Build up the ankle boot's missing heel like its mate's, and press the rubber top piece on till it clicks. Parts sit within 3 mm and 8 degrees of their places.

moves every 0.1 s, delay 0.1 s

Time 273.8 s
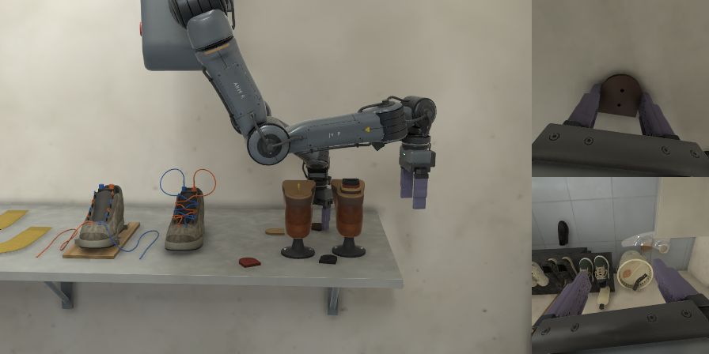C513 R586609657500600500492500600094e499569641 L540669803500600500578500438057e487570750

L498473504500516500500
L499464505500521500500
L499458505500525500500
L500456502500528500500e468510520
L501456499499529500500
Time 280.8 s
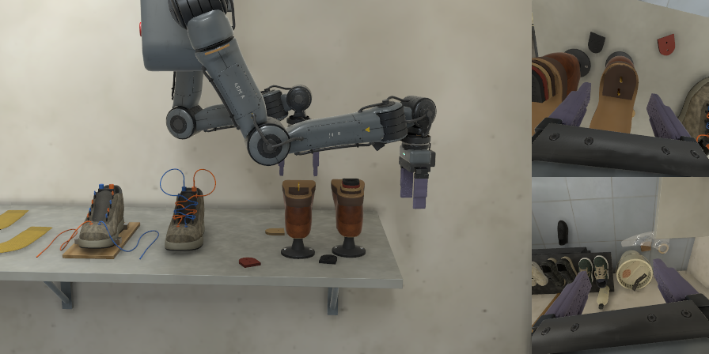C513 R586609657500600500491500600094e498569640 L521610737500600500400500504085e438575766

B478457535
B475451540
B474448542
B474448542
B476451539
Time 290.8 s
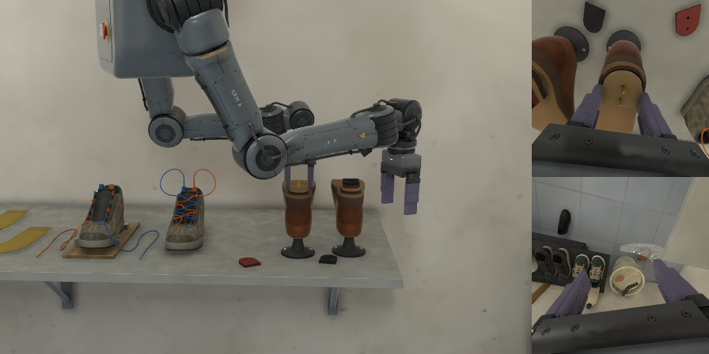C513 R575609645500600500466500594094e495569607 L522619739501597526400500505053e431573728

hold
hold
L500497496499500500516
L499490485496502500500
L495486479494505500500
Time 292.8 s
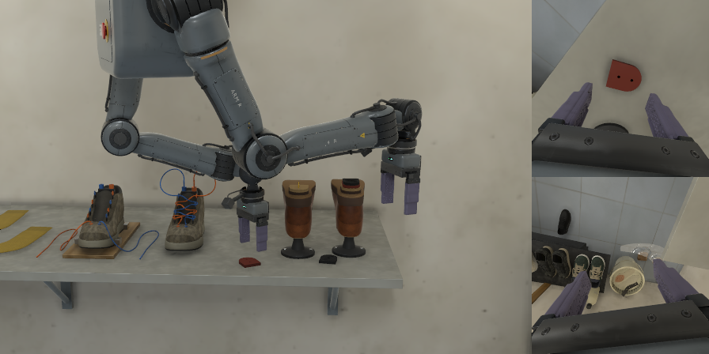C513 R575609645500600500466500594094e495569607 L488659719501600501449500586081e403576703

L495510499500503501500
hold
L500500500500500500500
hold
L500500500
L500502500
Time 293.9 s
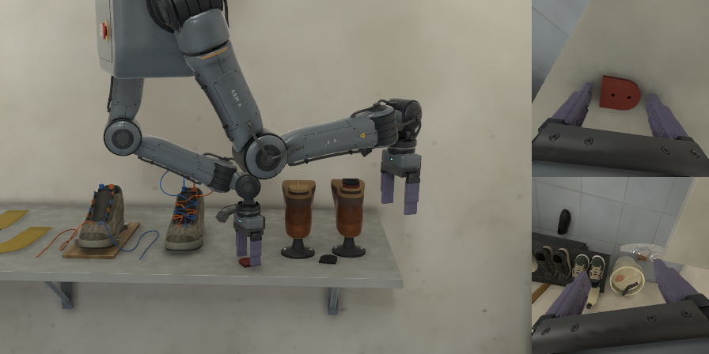C513 R575609645500600500466500594094e495569607 L486669718500600500456500590081e405576705

L500501500500500500460
L500500500500500500460
L500500500500500500490
L500500500500500500490
L501498500500499500490
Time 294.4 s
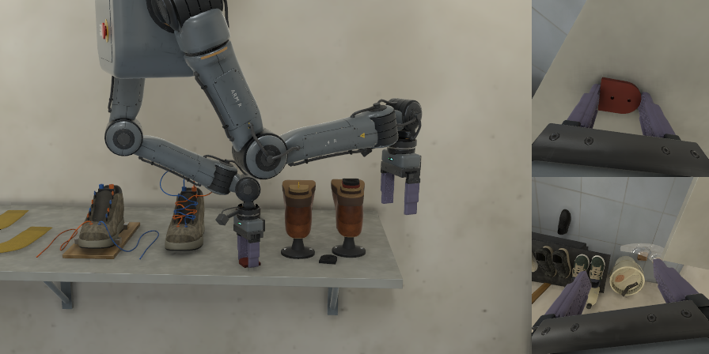C513 R575609645500600500466500594094e495569607 L486669718500600500456500590058e405576705

L502496500500496500500
L503492500500492500500
L504485500500487500500
L505479501500482500500
L507474501500476500500
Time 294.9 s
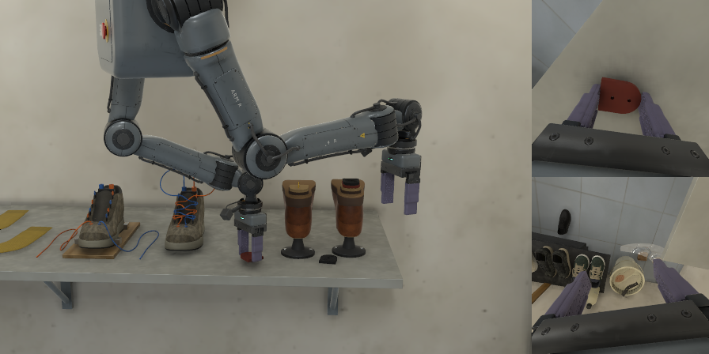C513 R575609645500600500466500594094e495569607 L488664719500600500442500581058e405576703

L509470501500472501500
L509469501500471501500
L510469501500472500500
L509469502500472500500
L510469502500471500500
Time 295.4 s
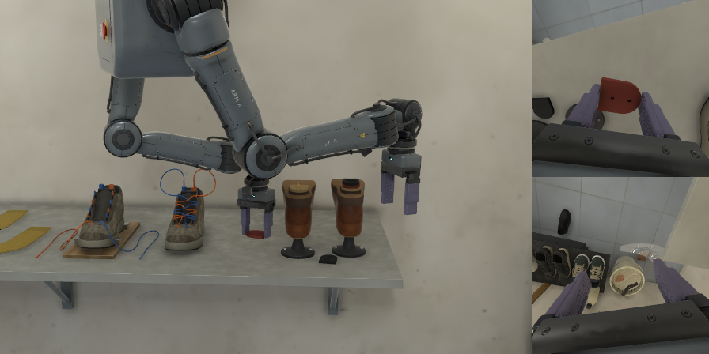C513 R575609645500600500466500594094e495569607 L492647719500600499409500540058e406576698

L510470502500471501500
L510470502499471501500
L510471502499471500500
L510472502500472500500
L511473504500472500500e510501517
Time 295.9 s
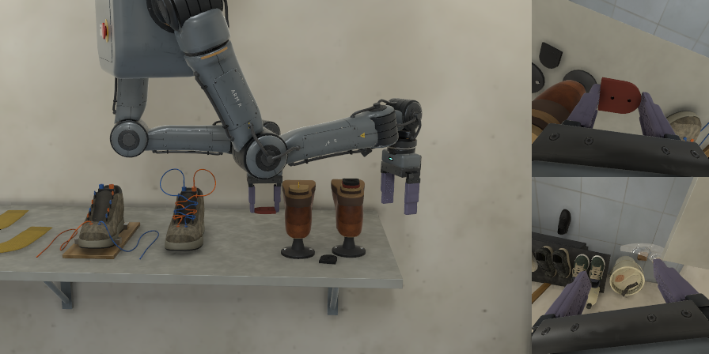C513 R575609645500600500466500594094e495569607 L498631720500600498401500485058e409577703

L512474505500471500500e513500516
L513476506500471500500
L515478508500471500500
L516481509500471500500
L517484511500471500500
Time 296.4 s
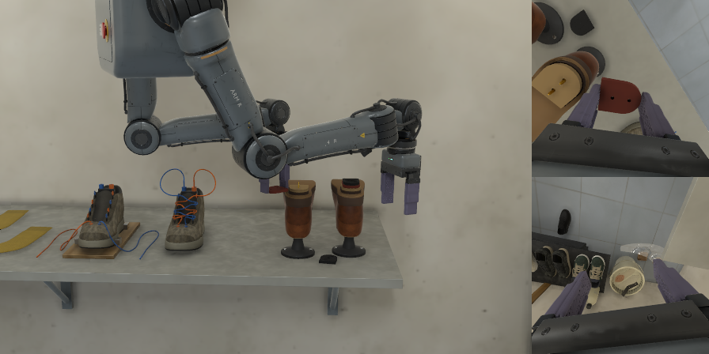C513 R575609645500600500466500594094e495569607 L505617724501600499424500435058e417577714

L519488513500472501500
L521492515500472501500
L522495517500472500500
L521498517500473500500
L519501515501477500500
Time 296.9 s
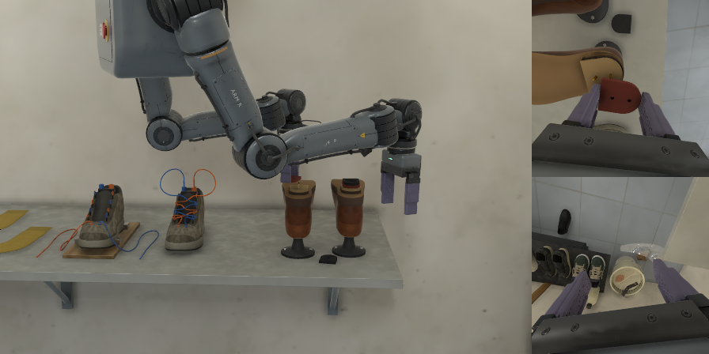C513 R575609645500600500466500594094e495569607 L516612732501600499470499405058e430575721

L515502511501482500500
L509503507500488500500
L504504504500494500500
L501502502500498500500
hold
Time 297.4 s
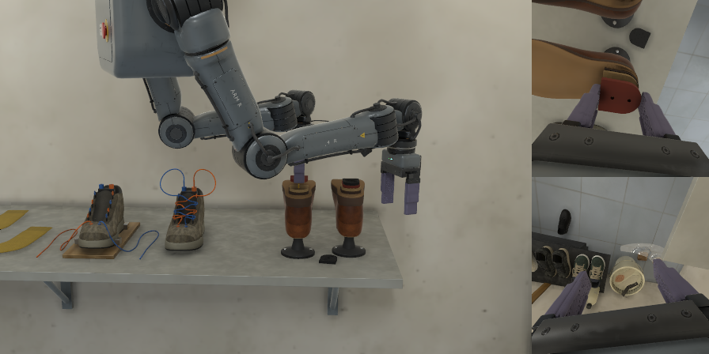C513 R575609645500600500466500594094e495569607 L522614736500600500494500400058e438573723

hold
hold
L500502500
L500503501500499500500
L500504500
L500505500
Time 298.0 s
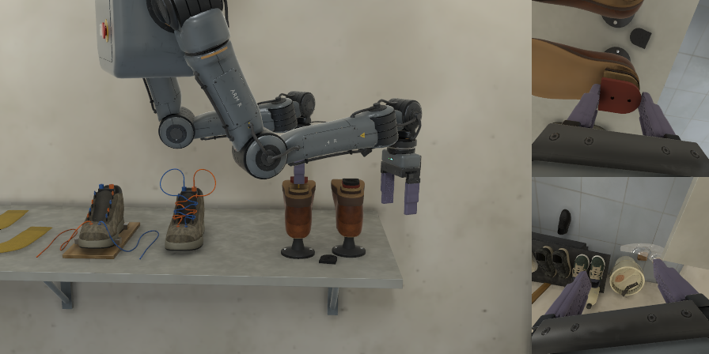C513 R575609645500600500466500594094e495569607 L522614737500600500495500400058e438573722

L500506500
L500506500
L500506500
L500506500
L500505500
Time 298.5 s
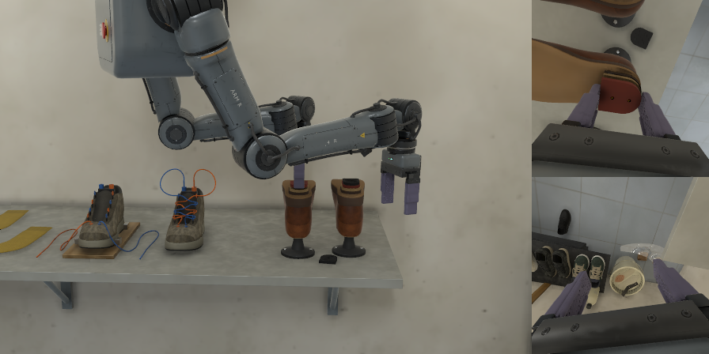C513 R575609645500600500466500594094e495569607 L522618737500600500495500400058e438574720

hold
hold
L500500500
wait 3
L500500500500500500512
hold
hold
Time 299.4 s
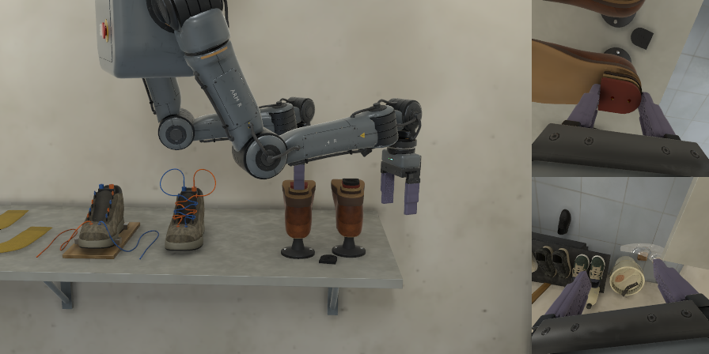C513 R575609645500600500466500594094e495569607 L522618737500600500495500400058e438574720

hold
L500499500
L500488500500502501500
L501475499500505502500
L505483497500509502500
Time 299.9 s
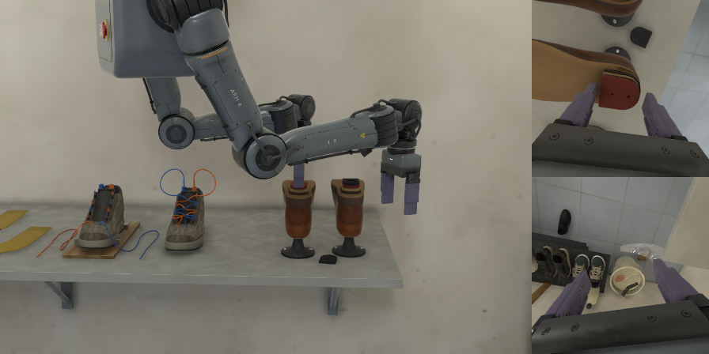C513 R575609645500600500466500594094e495569607 L522613736499600500492500400070e439573723

L508501493501514503500
L511506489501519505500
L514499489501523506500
L515502489502525506500
L513512488503526505500
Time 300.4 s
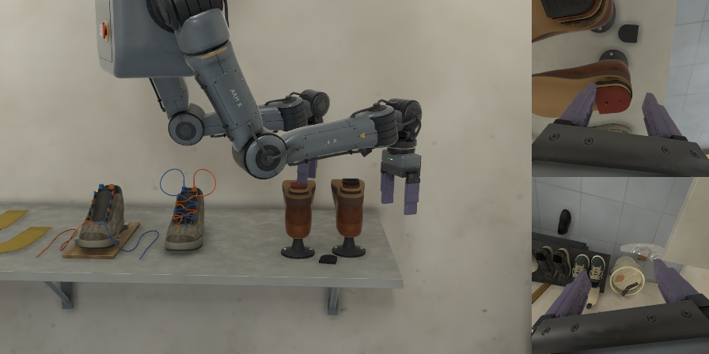C513 R575609645500600500466500594094e495569607 L528613732491600504460500408070e445571723

L511523487503527505500
L511529489504527505500
L512533491505526504500
L511535492505526503500
L511536492505526503500
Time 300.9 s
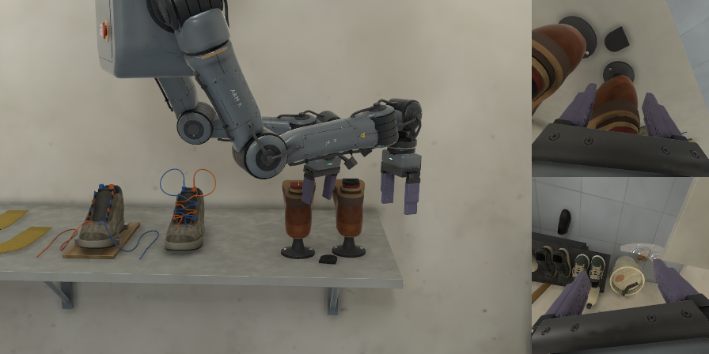C513 R575609645500600500466500594094e495569607 L534628726487598518420500440070e452570719

L512537493506526503500
L512537495506526502500
L512537497506526501500
L510537499506526500500
L508535501506525500500
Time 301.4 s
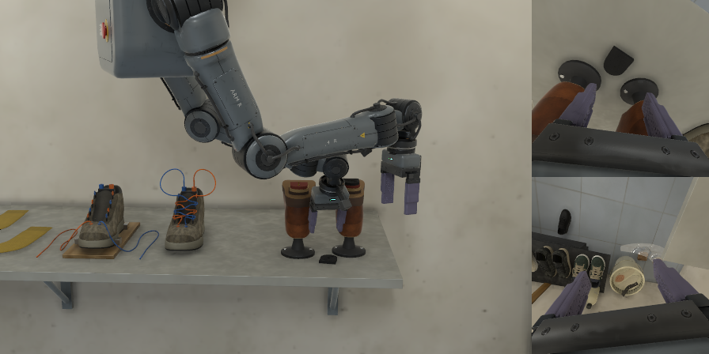C513 R575609645500600500466500594094e495569607 L541649723495594534401499486070e458568715

L506530502505522500500
L505524502504518499500
L502517502503513499500
L500511502501508499500
L500505502500504499500
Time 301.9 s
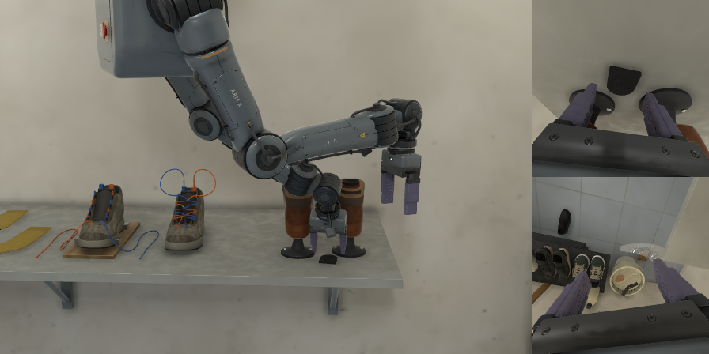C513 R575609645500600500466500594094e495569607 L543662724508591541402499521070e462566714

hold
L500500500
hold
hold
L500504500
L501509501500499500487
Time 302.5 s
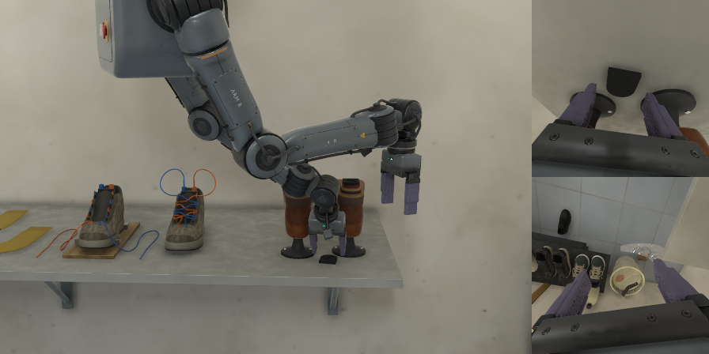C513 R575609645500600500466500594094e495569607 L543664725510591541403500523070e462566714

L501510500
L501510500500500500460
L500507500500500500460
L500502500500500500460
L500500500500500500460
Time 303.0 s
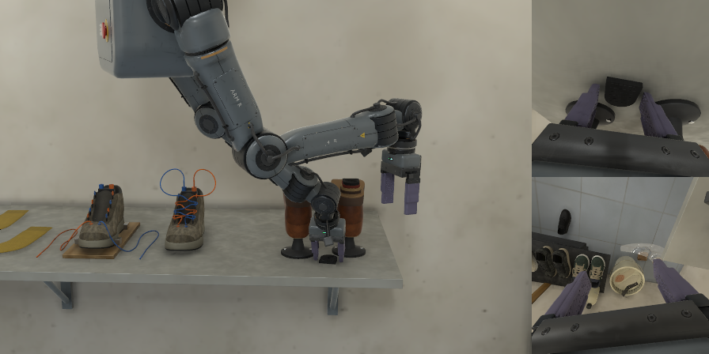C513 R575609645500600500466500594094e495569607 L543668725509591541403500522054e466564711

L500500500500500500460
L500500500500500500490
L500500500500500500490
L500498499500502500490
L500495496500505500490
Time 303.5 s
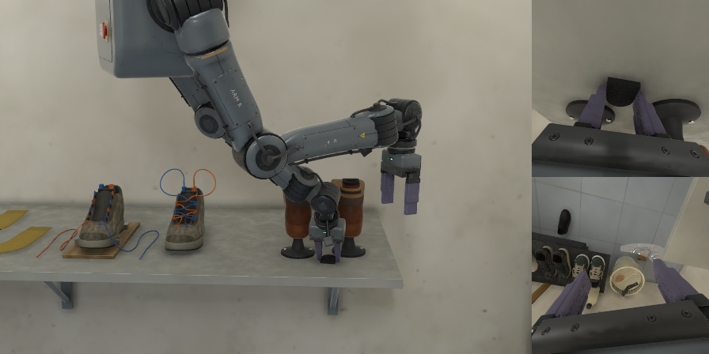C513 R575609645500600500466500594094e495569607 L543668725510591541403500523041e466564711

L499491494501510500500
L498487492501515500500e477508523
L497481489500520500500
L497475487500525500500
L496472487500527500500
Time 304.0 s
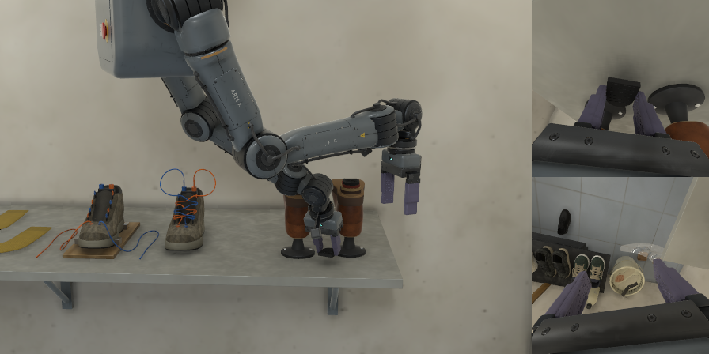C513 R575609645500600500466500594094e495569607 L542660720521590537413500549041e455568721

L496471488500528500500
L496471489500528500500
L496470490500528500500
L495471492500528500500e482494524
L495471494499528500500e484493521
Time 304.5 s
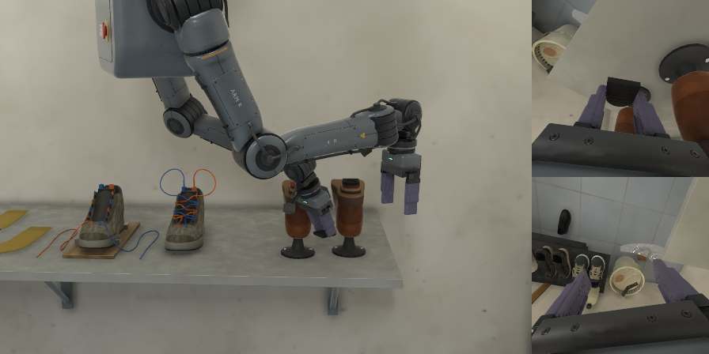C513 R575609645500600500466500594094e495569607 L539642713539590520455500590041e440567739

L495472497499528500500
L495473499500528500500
L495474501500528501500
L495476504499528501500
L495478507499528500500e503487520
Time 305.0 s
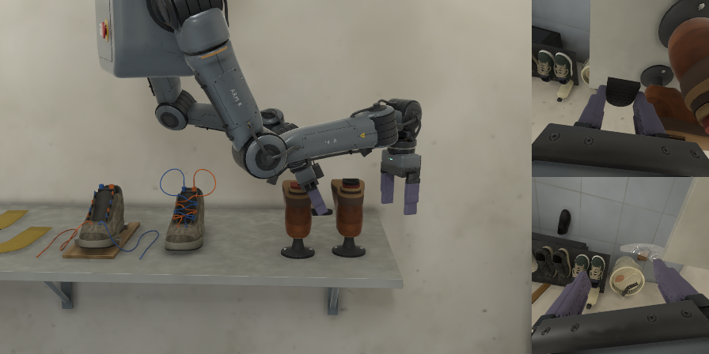C513 R575609645500600500466500594094e495568607 L536628713543590499503500600041e434564746

L494479508500528500500
L494479510500528501500
L494480510499528501500
L494482512499528501500
L493484513500528500500
